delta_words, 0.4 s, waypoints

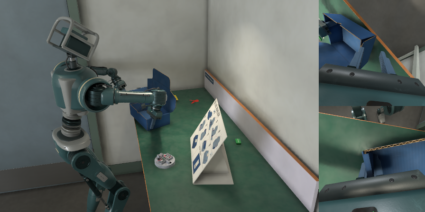R -106 916 1675, -30 95 -12, -51 -5 86, 9. L -283 815 1929, 43 83 -36, -45 54 71, 42. Base. Camera 944, -2 42 91, 100 6 0

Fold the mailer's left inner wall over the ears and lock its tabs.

R down 7 near 5 tipnear 3 ccw 3 tipright 2 close 9 L right 29 down 7 near 29 tipnear 9 cw 10 tipleft 12 open 31 B500500500
